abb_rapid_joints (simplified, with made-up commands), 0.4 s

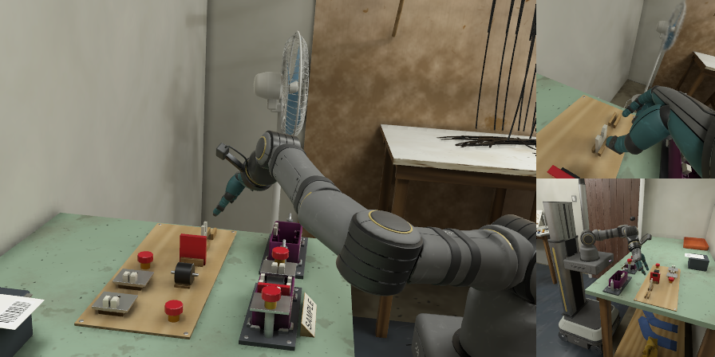R joints -36 82 -100 103 92 50 32, 544 -256 100, 56 -2 -83, -3 -100 0, 24, tips 13 14 104, 12 65 105, 5 36 62. Torso joints 437. Base. Camera 386 771 485, 6 -95 -30, -99 -8 6
MoveAbsJ [-36.5,81.7,-99.8,103.3,92.3,50.3,31.7], v10, fine, tool0;
g_MoveTo 24.3;
Set_thumb [13.0,13.6,104.3];
Set_index [12.4,64.7,105.0];
Set_middle [5.1,36.4,62.4];
Set_torso [436.7];
Set_base [0.0,0.0,0.0];

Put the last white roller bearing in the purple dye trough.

MoveAbsJ [-34.2,84.7,-95.3,98.9,94.7,46.6,34.3], v100, fine, tool0;
g_MoveTo 24.2;
Set_thumb [12.8,13.5,104.3];
Set_index [12.3,64.8,105.0];
Set_middle [5.1,36.2,62.0];
Set_base [0.0,-0.1,0.0];
